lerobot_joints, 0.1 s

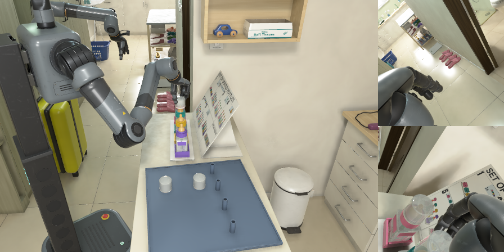R joints 13 32 -25 124 23 -82 24, 532 -146 1040, 0 0 -100, 95 32 0, 40, tips 17 18 123, 26 74 125, 6 75 124, -14 43 56. L joints 56 102 -61 109 -116 71 -98, 518 424 1118, 0 0 -100, -64 -77 0, 96, tips 17 13 122, 29 -106 123, 6 -107 125, -18 -107 121. Torso joints 784. Camera -177 -1183 1627, 51 69 -51, 81 -59 0
{"right_j1.pos": 13.4, "right_j2.pos": 32.2, "right_j3.pos": -25.1, "right_j4.pos": 123.9, "right_j5.pos": 23.3, "right_j6.pos": -82.4, "right_j7.pos": 24.1, "right_grip.pos": 42, "right_thumb_x.pos": 17.3, "right_thumb_y.pos": 17.7, "right_thumb_z.pos": 123.4, "right_index_x.pos": 26.0, "right_index_y.pos": 73.7, "right_index_z.pos": 124.6, "right_middle_x.pos": 5.6, "right_middle_y.pos": 74.6, "right_middle_z.pos": 124.3, "right_ring_x.pos": -13.6, "right_ring_y.pos": 43.0, "right_ring_z.pos": 56.0, "left_j1.pos": 56.4, "left_j2.pos": 101.8, "left_j3.pos": -61.2, "left_j4.pos": 109.5, "left_j5.pos": -115.9, "left_j6.pos": 71.0, "left_j7.pos": -97.8, "left_grip.pos": 100, "left_thumb_x.pos": 16.9, "left_thumb_y.pos": 12.6, "left_thumb_z.pos": 122.0, "left_index_x.pos": 29.1, "left_index_y.pos": -106.0, "left_index_z.pos": 123.5, "left_middle_x.pos": 5.6, "left_middle_y.pos": -106.9, "left_middle_z.pos": 124.6, "left_ring_x.pos": -18.0, "left_ring_y.pos": -107.0, "left_ring_z.pos": 121.0, "t1.pos": 783.9}

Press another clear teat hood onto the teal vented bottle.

{"right_j1.pos": 12.3, "right_j2.pos": 32.1, "right_j3.pos": -25.7, "right_j4.pos": 123.2, "right_j5.pos": 22.4, "right_j6.pos": -80.6, "right_j7.pos": 23.9, "right_grip.pos": 26, "right_thumb_x.pos": 20.5, "right_thumb_y.pos": 52.4, "right_thumb_z.pos": 113.3, "right_index_x.pos": 25.0, "right_index_y.pos": 55.9, "right_index_z.pos": 120.3, "right_middle_x.pos": 5.6, "right_middle_y.pos": 56.9, "right_middle_z.pos": 118.3, "right_ring_x.pos": -13.4, "right_ring_y.pos": 42.6, "right_ring_z.pos": 56.3, "left_j1.pos": 56.4, "left_j2.pos": 101.9, "left_j3.pos": -61.2, "left_j4.pos": 109.5, "left_j5.pos": -115.9, "left_j6.pos": 71.0, "left_j7.pos": -97.8, "left_grip.pos": 100, "left_thumb_x.pos": 16.8, "left_thumb_y.pos": 12.6, "left_thumb_z.pos": 122.0, "left_index_x.pos": 29.1, "left_index_y.pos": -106.0, "left_index_z.pos": 123.5, "left_middle_x.pos": 5.6, "left_middle_y.pos": -106.9, "left_middle_z.pos": 124.6, "left_ring_x.pos": -18.0, "left_ring_y.pos": -107.0, "left_ring_z.pos": 121.0, "t1.pos": 784.0}
